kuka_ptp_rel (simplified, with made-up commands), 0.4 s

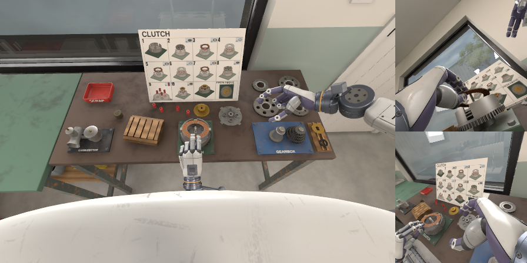R joints 20 75 -44 108 128 -32 -8, 455 -240 201, -19 74 -64, 97 25 0, 65, tips 15 7 125, 24 87 126, 6 87 126, -10 40 66, -21 39 60. L joints 0 11 -67 78 60 81 -58, 408 -1 89, 98 0 -18, -18 -2 -98, 0, tips 15 -40 124, 24 -53 125, 6 -54 125, -10 -43 56, -22 -42 51. Torso joints 849. Base. Head -1 62. Camera 115 -2 691, 47 -1 -88, -2 -100 0

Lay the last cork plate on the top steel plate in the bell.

R: GRIP(65.7)
L: PTP_REL {A1 -1.40, A2 0.22, A3 0.94, A4 1.62, A5 2.93, A6 -3.05, A7 -1.01}
